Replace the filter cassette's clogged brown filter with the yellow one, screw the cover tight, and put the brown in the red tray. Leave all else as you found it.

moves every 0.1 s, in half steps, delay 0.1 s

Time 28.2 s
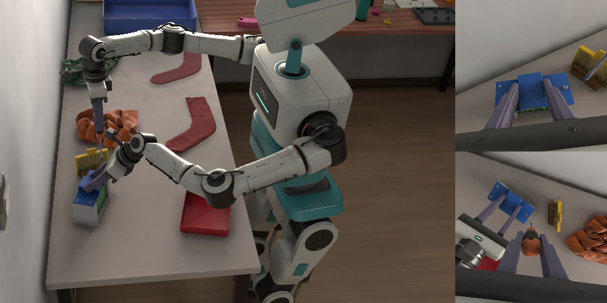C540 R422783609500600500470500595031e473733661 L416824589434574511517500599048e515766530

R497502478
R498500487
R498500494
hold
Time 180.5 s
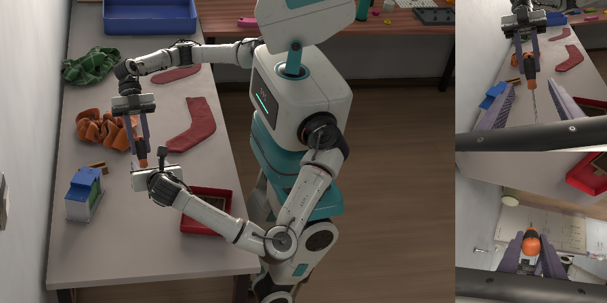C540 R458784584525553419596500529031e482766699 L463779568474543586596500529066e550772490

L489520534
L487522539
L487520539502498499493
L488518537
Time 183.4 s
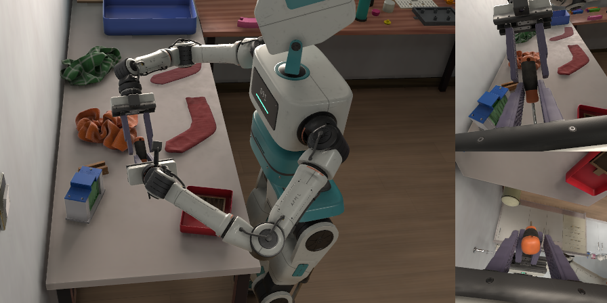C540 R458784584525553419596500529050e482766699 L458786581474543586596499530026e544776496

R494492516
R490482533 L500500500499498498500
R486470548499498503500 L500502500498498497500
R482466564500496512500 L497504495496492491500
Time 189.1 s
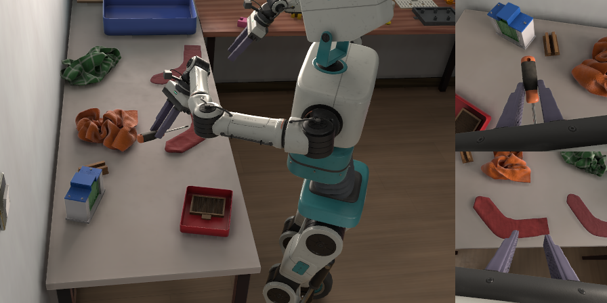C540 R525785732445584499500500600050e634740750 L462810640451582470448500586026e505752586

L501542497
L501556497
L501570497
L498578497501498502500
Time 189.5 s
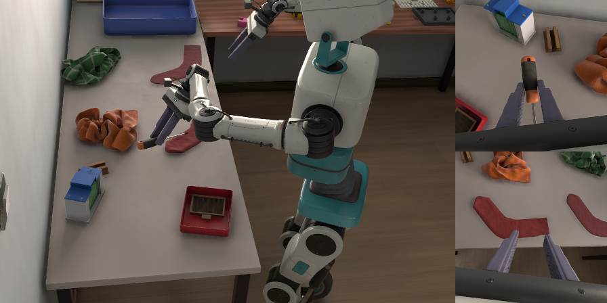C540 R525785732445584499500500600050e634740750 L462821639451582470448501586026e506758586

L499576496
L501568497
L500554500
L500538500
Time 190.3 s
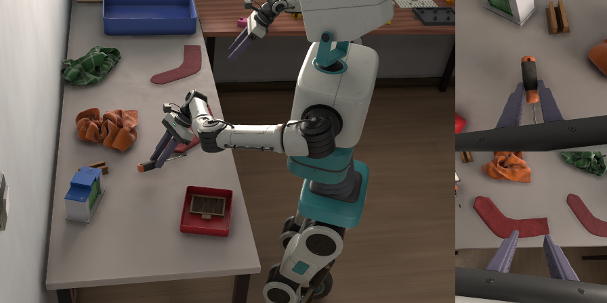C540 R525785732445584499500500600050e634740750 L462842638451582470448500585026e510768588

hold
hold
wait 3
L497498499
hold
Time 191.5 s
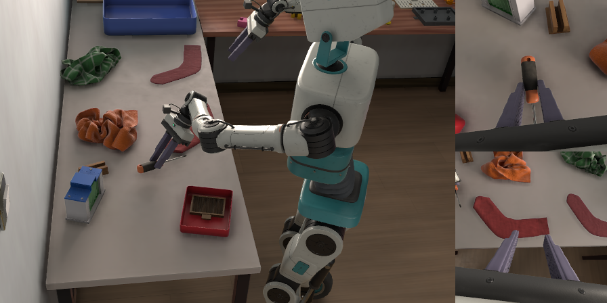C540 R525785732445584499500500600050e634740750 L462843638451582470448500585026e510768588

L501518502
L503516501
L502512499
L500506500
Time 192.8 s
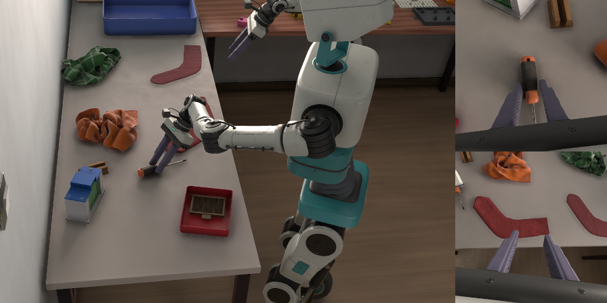C540 R525785732445584499500500600050e634740750 L462847638452582469446500584054e512770590

hold
L503498501
L507492503
L512478507
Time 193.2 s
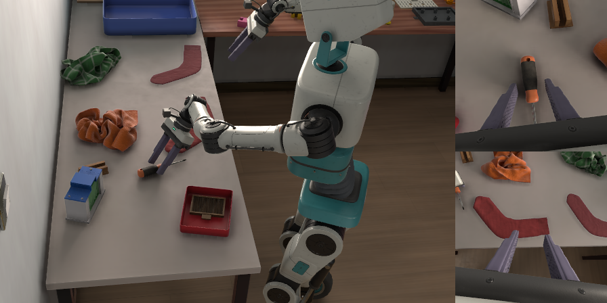C540 R525785732445584499500500600050e634740750 L462846639451582469446500584054e512770590

L517462511
L521444515
L528426517
L529418519
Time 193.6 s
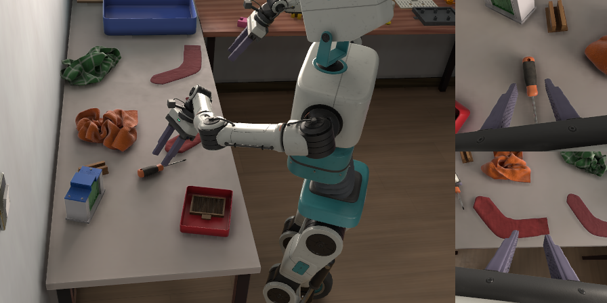C540 R525785732445584499500500600050e634740750 L467834642451582469446500584054e510764590

L525420517
L520434513
L513456508
L506476506e498478504
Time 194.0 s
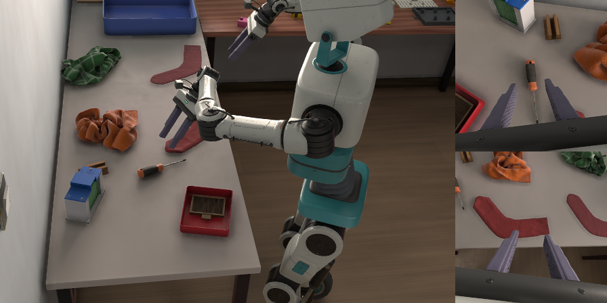C540 R525785732445584499500500600050e634740750 L472820645451582469446500584054e508758591

L501490502
hold
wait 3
L500502500
hold
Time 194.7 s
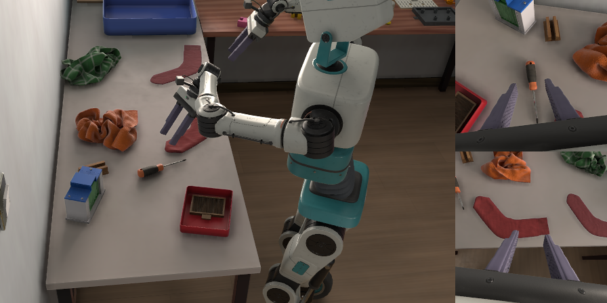C540 R525785732445584499500500600050e634740750 L472819645451582469446500584054e508756591

hold
hold
hold
hold
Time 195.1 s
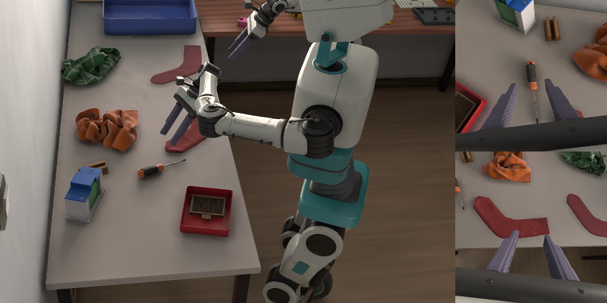C540 R525785732445584499500500600050e634740750 L472819645451582469446500584054e508756591

hold
hold
hold
hold
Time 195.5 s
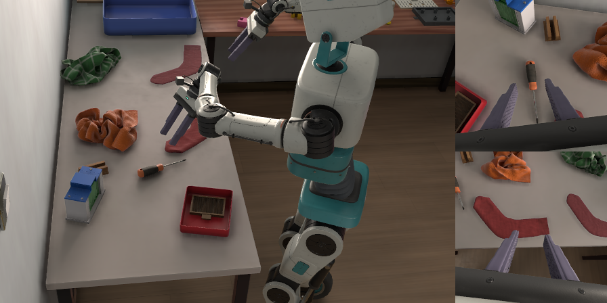C540 R525785732445584499500500600050e634740750 L472819645451582469446500584054e508756591

done
